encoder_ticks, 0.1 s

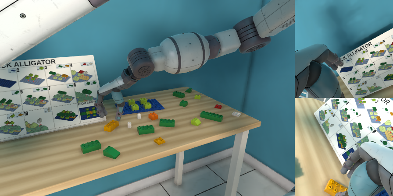R joints 64 21 -90 95 26 -54 54, 613 149 805, 3 3 -100, 82 56 4, 48, tips 21 24 154, 30 92 155, 6 92 155. L joints 33 53 -3 112 50 -89 20, 637 452 1132, 0 0 -100, -100 0 0, 119, tips 21 14 152, 30 -130 154, 6 -130 154. Torso joints 561. Base. Camera -151 461 1199, 78 -50 -37, -53 -85 1
2779,2292,1027,3124,2341,1439,2664,48,21,24,154,30,92,155,6,92,155,2424,2655,2011,3326,2620,1039,2272,119,21,14,152,30,-130,154,6,-130,154,561,0,0,2048

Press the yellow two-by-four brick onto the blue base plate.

2767,2287,1029,3117,2321,1440,2675,48,21,24,154,30,93,155,6,93,155,2423,2655,2011,3325,2620,1040,2271,119,21,14,152,30,-130,154,6,-130,154,561,0,0,2048
